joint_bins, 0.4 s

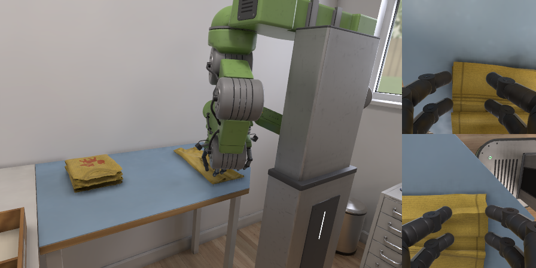R joints -32 -65 78 92 137 130 -14, 273 -57 855, 0 8 -100, -100 0 0, 38, tips 18 -27 146, 18 27 147, -18 27 147, -18 -27 147. L joints -28 -63 74 97 136 133 -19, 273 72 854, 0 -9 -100, 100 0 0, 39, tips 18 27 147, 18 -28 147, -18 -27 147, -18 28 147. Torso joints 695. Base. Camera -511 676 1282, 80 -54 -27, -54 -84 7

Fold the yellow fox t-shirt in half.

117 134 129 108 125 117 145 77 128 128 128 128 128 128 128 128 128 128 128 128 115 149 113 116 116 130 137 78 128 128 128 128 128 128 128 128 128 128 128 128 126 128 128 128
